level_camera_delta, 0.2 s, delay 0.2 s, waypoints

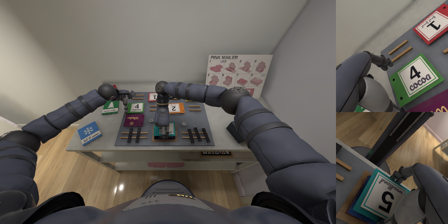R -12 551 315, 0 100 -2, -1 -2 -100, 86, tips 15 -4 125, 23 97 126, 6 98 125, -10 43 56, -22 42 51. L -250 526 474, 0 100 1, 1 1 -100, 95, tips 15 8 124, 24 -102 125, 6 -102 125, -10 -40 66, -21 -39 60. Base. Head 0 52. Camera 615, 0 79 61, 100 0 0

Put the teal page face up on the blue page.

R500501500500500500486t500508501i500496500m500497500r500500500l501498502 L500500501500501500501t500500501i499499500m500499500r500500499l501501499 B500500500 E500499
